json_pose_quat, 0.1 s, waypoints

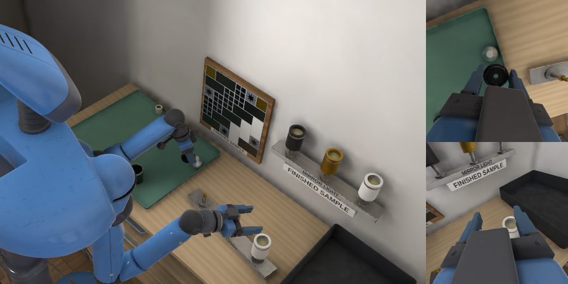R 468 -427 232, 83 -45 -32, -48 -88 0, 72. L 605 -12 100, 26 -15 -96, -50 -86 -1, 57. Base. Camera -364 -881 1573, 54 42 -73, 68 -73 8
{"right": {"position": [0.468, -0.427, 0.232], "rotation": [0.144, 0.786, -0.202, 0.567], "gripper": 0.072}, "left": {"position": [0.605, -0.012, 0.100], "rotation": [0.037, 0.954, -0.259, 0.145], "gripper": 0.057}, "base": [0.000, 0.000, 0.000]}

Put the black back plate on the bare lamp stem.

{"right": {"rotation": [0.143, 0.789, -0.202, 0.562]}, "left": {"position": [0.576, -0.081, 0.116], "rotation": [0.039, 0.954, -0.259, 0.145], "gripper": 0.042}, "base": [0.000, 0.001, 0.000]}
